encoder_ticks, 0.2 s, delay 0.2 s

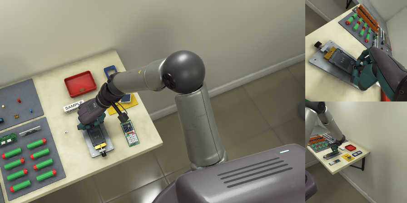R joints 5 38 12 105 -125 -38 59, 506 160 16, 6 4 -100, 18 98 5, 5, tips 18 32 106, 18 60 108, 7 45 64, -10 42 57, -22 41 52. Torso joints 647. Base. Camera -17 304 1089, 39 -31 -87, -58 -81 3
2103,2476,2188,3238,624,1614,2721,5,18,32,106,18,60,108,7,45,64,-10,42,57,-22,41,52,647,0,0,2048

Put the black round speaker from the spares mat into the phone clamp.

2104,2477,2190,3240,626,1618,2717,11,18,28,107,18,65,108,7,45,65,-10,42,58,-22,41,53,647,0,0,2048
